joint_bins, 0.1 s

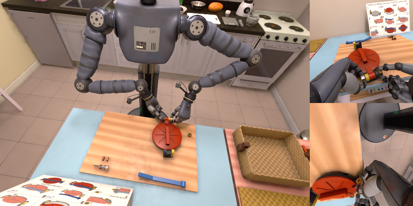R joints 32 22 -90 119 11 -64 -118, 325 100 43, 67 68 -30, -40 -2 -92, 8, tips 16 30 124, 16 62 125, 6 44 73, -10 40 65, -21 39 58. L joints 29 73 -89 133 -19 -39 122, 327 171 47, 4 -50 -86, -100 -5 -1, 5, tips 15 -32 124, 16 -61 124, 6 -43 70, -9 -40 62, -21 -39 56. Torso joints 815. Camera 811 55 770, -64 1 -77, -5 100 5

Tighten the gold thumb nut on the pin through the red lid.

133 127 137 124 163 126 124 0 128 128 128 128 128 128 128 128 127 128 128 127 129 128 127 115 125 130 125 90 120 143 0 128 128 128 128 128 128 128 128 128 128 128 128 128 129 127 128
